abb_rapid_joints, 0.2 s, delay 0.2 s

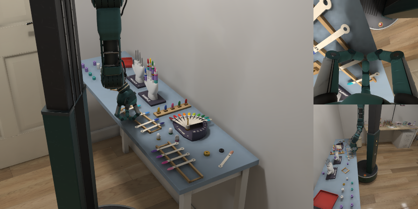R joints -105 3 72 -33 -97 -56, 71 263 799, 0 0 -100, -96 28 0, 11, tips 0 -14 137, 11 6 137, -13 7 138. Torso joints 837. Base. Camera 444 -1397 1870, -12 85 -50, 99 13 -1
MoveAbsJ [-105.2,2.7,72.0,-33.4,-97.2,-56.1], vmax, fine, tool0;
g_MoveTo 10.9;
Set_thumb [0.0,-14.5,137.5];
Set_index [10.6,6.1,136.5];
Set_middle [-12.6,7.2,137.5];
Set_torso [837.1];
Set_base [0.0,0.0,0.0];

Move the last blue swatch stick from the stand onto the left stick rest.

MoveAbsJ [-105.0,3.5,68.9,-33.2,-95.0,-54.8], vmax, fine, tool0;
g_MoveTo 9.2;
Set_base [-0.3,0.0,0.0];
